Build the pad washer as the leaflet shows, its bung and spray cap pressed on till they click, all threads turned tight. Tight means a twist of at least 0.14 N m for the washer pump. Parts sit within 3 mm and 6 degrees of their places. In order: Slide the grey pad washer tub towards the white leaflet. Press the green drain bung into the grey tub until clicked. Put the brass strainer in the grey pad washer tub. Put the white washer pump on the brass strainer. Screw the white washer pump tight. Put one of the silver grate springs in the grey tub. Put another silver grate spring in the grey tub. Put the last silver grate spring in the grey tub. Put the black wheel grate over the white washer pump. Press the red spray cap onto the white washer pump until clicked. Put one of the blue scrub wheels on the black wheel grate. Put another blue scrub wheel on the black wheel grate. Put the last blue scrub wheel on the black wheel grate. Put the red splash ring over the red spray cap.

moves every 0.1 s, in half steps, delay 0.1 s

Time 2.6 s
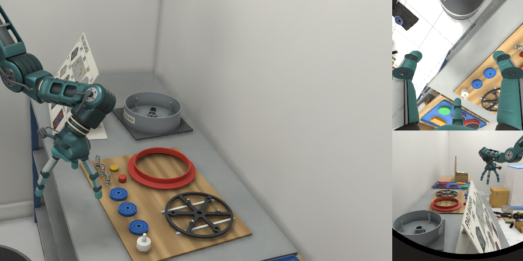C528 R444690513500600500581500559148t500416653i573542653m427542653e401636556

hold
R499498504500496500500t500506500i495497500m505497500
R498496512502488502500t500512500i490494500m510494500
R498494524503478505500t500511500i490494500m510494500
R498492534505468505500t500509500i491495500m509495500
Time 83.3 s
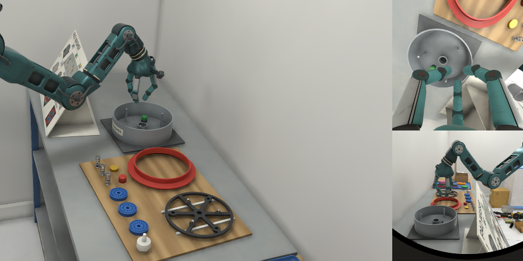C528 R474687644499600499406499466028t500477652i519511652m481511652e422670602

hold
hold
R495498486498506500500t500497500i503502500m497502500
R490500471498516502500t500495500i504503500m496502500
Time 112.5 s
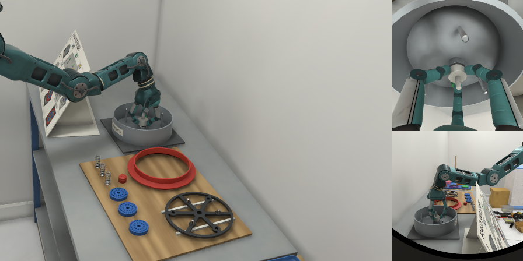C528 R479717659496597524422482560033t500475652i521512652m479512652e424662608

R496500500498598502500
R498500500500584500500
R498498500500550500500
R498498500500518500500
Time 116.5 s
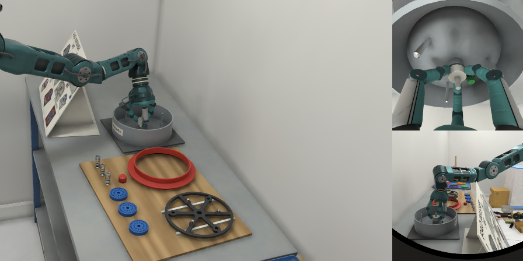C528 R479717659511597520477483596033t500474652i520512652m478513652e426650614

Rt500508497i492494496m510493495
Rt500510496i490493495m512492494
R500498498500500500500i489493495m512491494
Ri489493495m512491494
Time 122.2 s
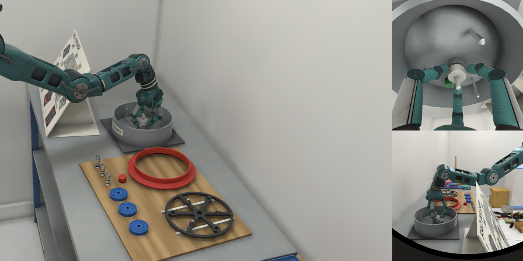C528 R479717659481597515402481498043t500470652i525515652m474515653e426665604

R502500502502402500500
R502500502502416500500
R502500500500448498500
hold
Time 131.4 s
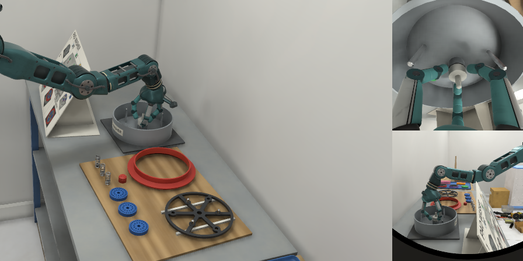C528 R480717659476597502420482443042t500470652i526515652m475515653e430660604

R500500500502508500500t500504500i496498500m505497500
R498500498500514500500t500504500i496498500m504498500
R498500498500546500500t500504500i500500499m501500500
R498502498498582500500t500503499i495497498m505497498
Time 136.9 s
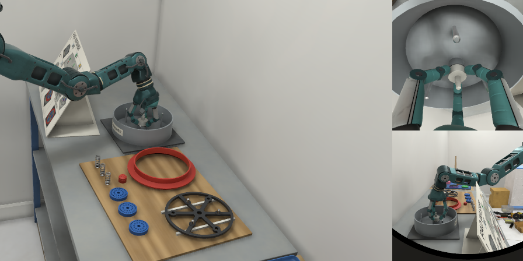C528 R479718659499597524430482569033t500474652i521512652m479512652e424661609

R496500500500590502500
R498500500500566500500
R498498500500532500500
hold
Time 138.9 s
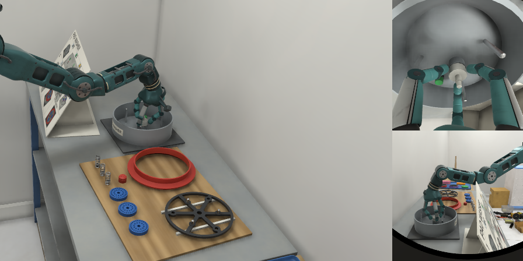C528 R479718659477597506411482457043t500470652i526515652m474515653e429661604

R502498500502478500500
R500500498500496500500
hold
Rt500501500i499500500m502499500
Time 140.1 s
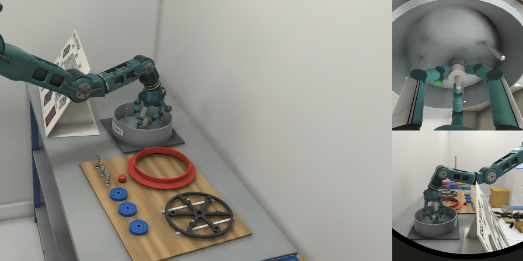C528 R479718659480597513402482490034t500473653i521512652m479512653e426665604

R498500498498608500500i488493494
R498500498498608500500
R498500498500608500500
R496500498500606500500
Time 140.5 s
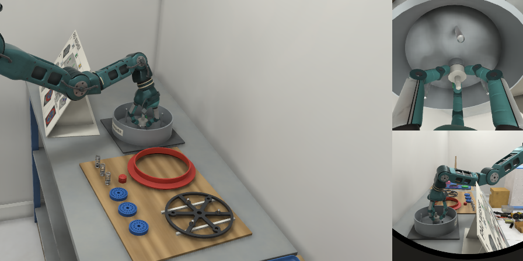C528 R479718659497597523426482565033t500474652i521512652m479512652e424662608

R498500500498596500500
R498500500498584500500
R498498498500560500500
R498498498500528500500t500507498i493496498m510494496
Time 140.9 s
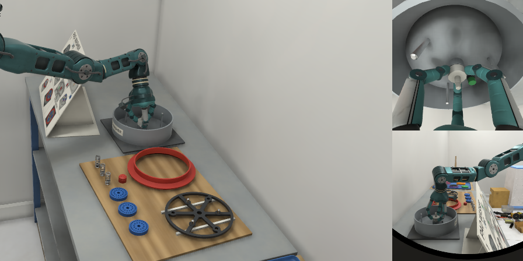C528 R479718659511597520477483596033t500474652i521512651m479512652e426650614

Rt500508497i492495497m511493495
Rt500510496i491494496m512492494
Rt500511496i489493495m514491493
R500498498500500500500m514491493
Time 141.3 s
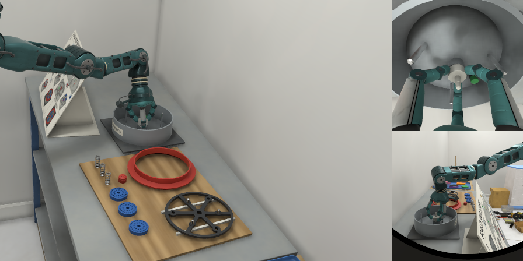C528 R479718659512597520481483597033t500474652i521512652m479512652e427648615

Rm514491493
Rm514491493
hold
Rt500506497i493496497m509494496
R500500498502496500500t500501500i499499500m502499500
R500500498502492502500t500499500i501500500m499500500
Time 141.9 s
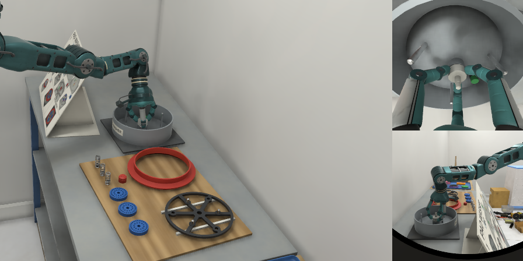C528 R479718659512597519481483597033t500474652i521512652m479512653e426649615

R500500498500492502500t500499500i501501500m499501500
R500500500500478500500t500498500i502501500m499501500
R502500502502446500500t500497500i502501500m499501499
R504500500502416500500t500498500
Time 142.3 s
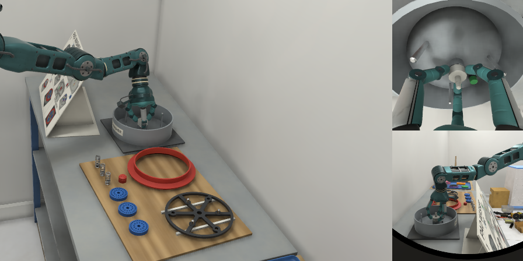C528 R479718659506597522460482590039t500471652i524514652m476514653e425655612

R504500498502400500500
R504500500502394500500i501501500m498501500
R504500502502392500500m498501500
R504500500500392500500t500499500i501501500
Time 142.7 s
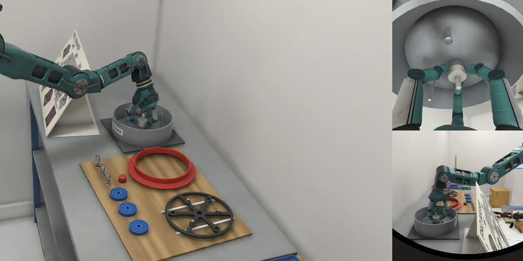C528 R479718659490597522413481545041t500471652i525514652m475514652e425664606

R502500502500392498500
R502498502502394498500
R502498502502402500500
R502500500502418500500
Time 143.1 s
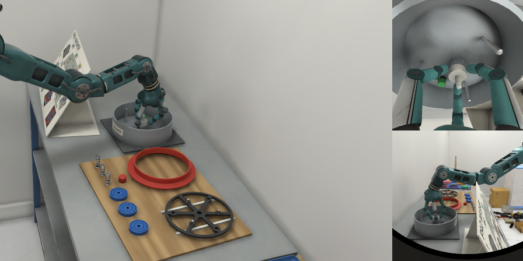C528 R480718659477597509407481468043t500470652i526515652m474515652e429662604

R502500500502454498500
R500500500500486498500i501500500
R500500500500498500500
hold
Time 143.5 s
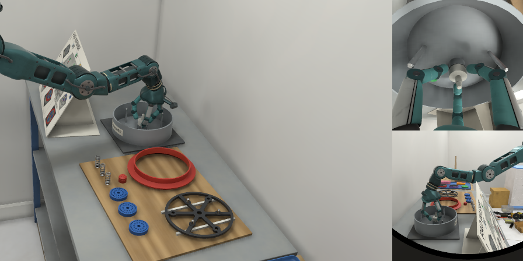C528 R480718659476597502421482442043t500470652i526515652m474515652e430660604

hold
R500500498498504500500t500503500i497498500m503498500
R500502498498508498500t500504500i496498500m504498500
R500500500500508498500t500504500i496498500m504498500
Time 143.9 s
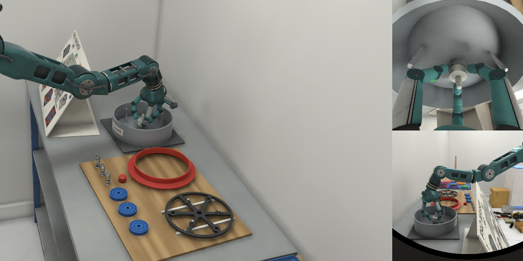C528 R480718659477597502420482443041t500471652i525514652m475514652e430660604

R498500500500512500500t500504500i496498500m504498500
R498500498500542500500t500504500i496498500m501500500
R498500496500576500500t500501500i499499500m502499500
R498502496500594500500t500505498i493496497m508496497
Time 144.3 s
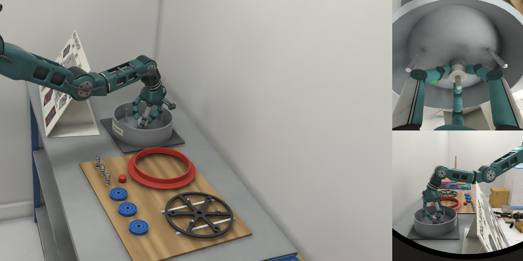C528 R480718659478597508408482464036t500474653i522513653m477513653e427664603

R498502498498598500500t500510495i487493493m514492493
R496500498498598502500t500513494i484491492m517490491
R498500498500598500500
R498500500500592500500
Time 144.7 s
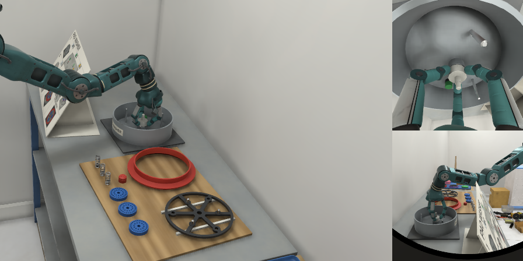C528 R480718659489597520408482536033t500475652i521512652m478512652e424664606

R498498500500584500500
R498498500500570500500
R498498500500558500500
R498498500500554500500
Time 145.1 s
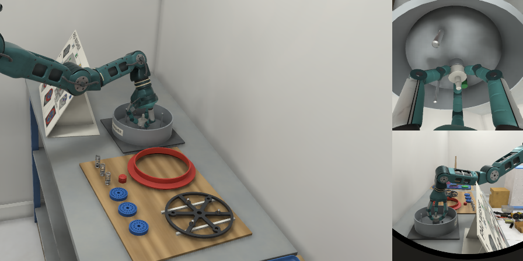C528 R479718659503597523444482581033t500475652i521512652m479512652e424658611

R498498500500550500500
R500498500500542500500
R500498500500534500500
R500498500500520500500
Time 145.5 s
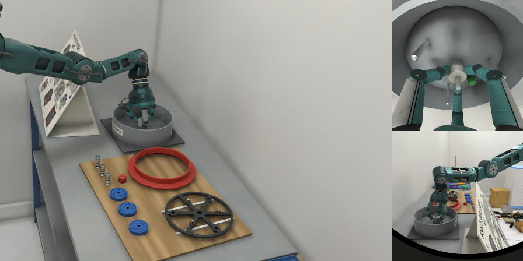C528 R479718659511597520478483596033t500475652i521512652m479512652e427649615

hold
hold
hold
hold
hold
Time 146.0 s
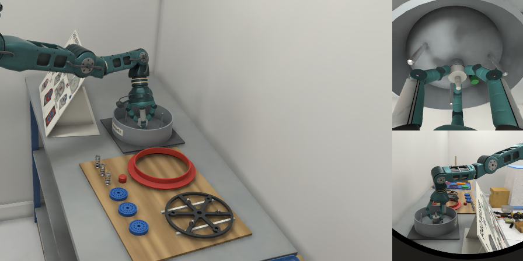C528 R479718659511597520480483597033t500475652i521512652m479512652e427647615

hold
R502496500m515490492
Rm515490492
Ri486491493m515490492
Rm515490492
Rt500509497i489493495m511492495
R500498500502498500500t500503499i496498499m504497499
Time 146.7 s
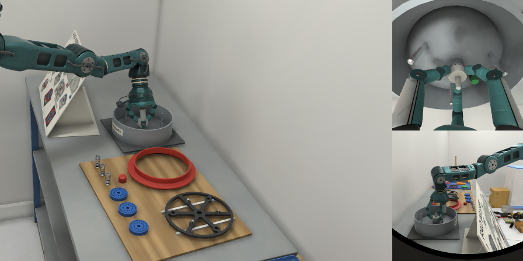C528 R479718659511597520480483596033t500475652i521512652m479512652e427647615

R500498500502496500500t500499500i501500500m499500500
R502498500500496500500t500499500i501501500m499501500
R502500500500490500500t500499500i501501500m498501500
R502500500500464500500t500498500i501501500
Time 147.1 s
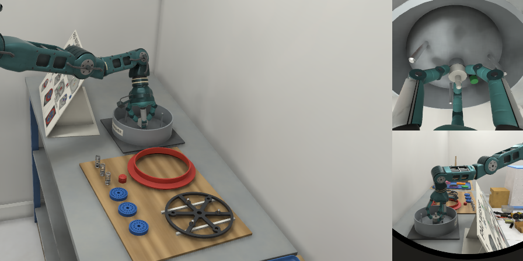C528 R480718659510597521475482595037t500473652i523514652m477513652e427649614

R500500498500436500500i501500499
R502500498502424500500t500499499
R502500498502422500500i501501500m498501500
R502500498500428500500t500499500
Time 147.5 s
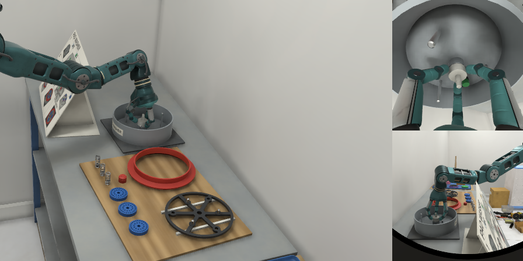C528 R480717659498597524430482569040t500471651i524514652m476514652e424661609

R502500500500440500500
R502500500500466500500i501501500
hold
R498500500
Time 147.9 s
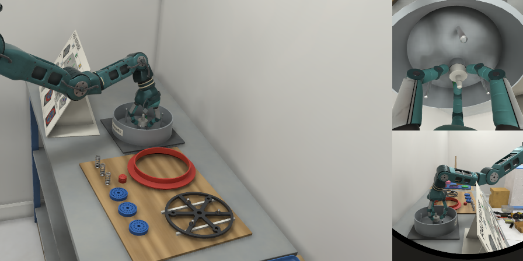C528 R480717659492597522414482547042t500470652i525515652m475515652e424664606

Rm499500500
hold
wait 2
R500502500
hold
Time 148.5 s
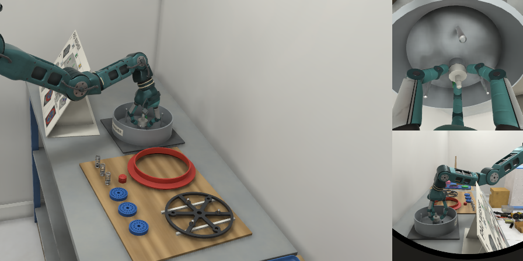C528 R480717659492597522414482547043t500470652i526515652m474515653e424664606

hold
hold
R498500500t500504501i496498501m505497500
R498500502500502498500
R500500502500504498500t500504500i496498500
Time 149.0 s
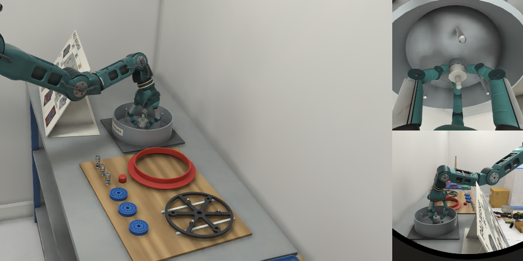C528 R480718659492597522414482548038t500473653i524514653m477513653e424664607

R500500500500508500500t500501500
R498500500500528500500t500506498i493496497m506496497
R498500500500548500500t500511496i487492494m512493494
R498500500500558500500t500514494i483490492m516491492
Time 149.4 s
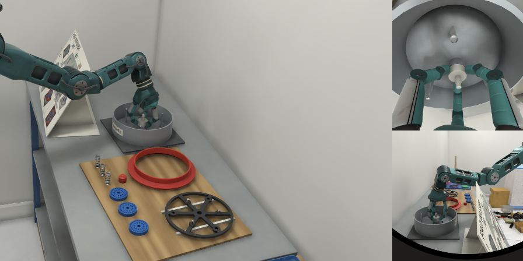C528 R480718659497597523426482564034t500474653i522513652m479512652e424662608

R498500500500560500500
R498498500500560500500
R498498500500558502500i485491493
R498498500502552502500
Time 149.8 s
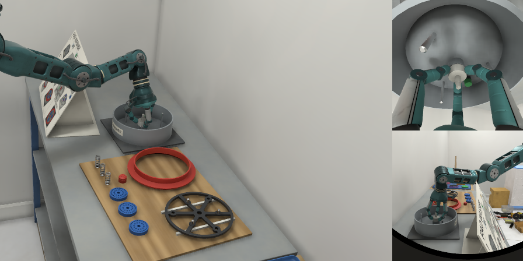C528 R479718659507597522460483590033t500475652i521512652m479512652e425655612

R496498500502542500500
R498498500500526500500
hold
hold
